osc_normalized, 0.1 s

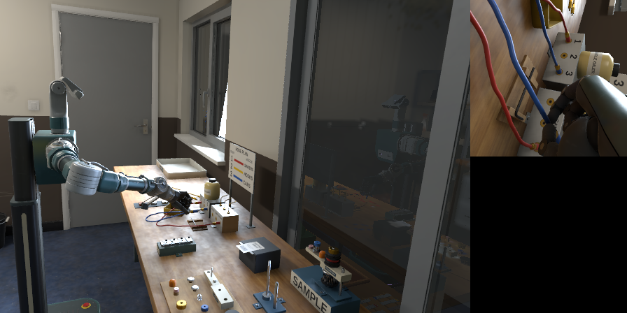R 573 -304 85, 67 -31 -67, 37 93 -6, 0, tips 18 42 106, 18 58 108, 7 45 62, -10 43 56, -22 42 51. Base. Camera 169 -1678 653, 40 90 -20, 92 -39 5

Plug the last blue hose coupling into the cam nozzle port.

[0.019, 0.012, 0.017, -0.015, -0.007, 0.092, 1.00, 0.000, 0.000, 0.000, 0.000, 0.000, 0.000, 0.000, 0.000, 0.000, 0.000, 0.007, -0.008, 0.000, 0.000, 0.000, 0.000, 0.000, 0.000]
